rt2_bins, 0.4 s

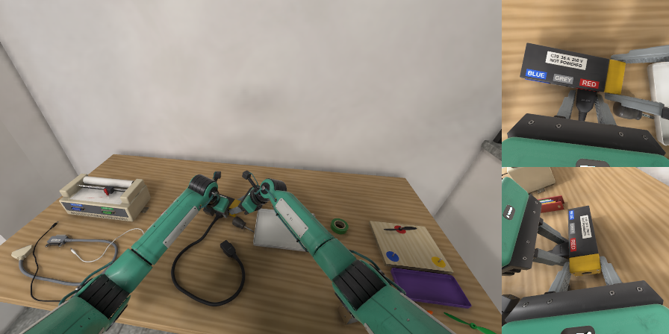R 759 108 837, 25 68 -69, 94 -35 0, 55. L 731 167 825, 35 -13 -93, -35 -94 0, 39. Camera 141 6 1477, 81 6 -58, 7 -100 0

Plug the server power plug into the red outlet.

0 129 128 134 131 126 128 152 128 128 136 128 128 128 165
